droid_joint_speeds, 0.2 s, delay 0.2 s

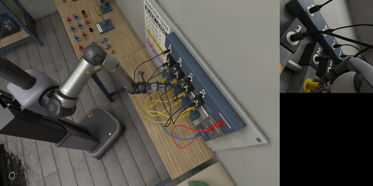R joints 121 0 -26 113 48 89 36, 500 -442 1066, 74 -65 -19, -16 -45 88, 0, tips 12 29 105, 14 45 105, 6 36 58, -8 35 52. Torso joints 776. Base. Camera 174 -617 1819, 24 31 -92, 66 -75 -8

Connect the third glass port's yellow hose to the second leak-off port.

[0.01, -0.01, 0.00, 0.02, 0.01, 0.01, 0.00, 0.91, 0.000, -0.026, 0.004, 0.000, 0.029, 0.003, -0.005, 0.000, 0.011, 0.000, 0.000, 0.006, 0.000, 0.000, 0.000, 0.00]
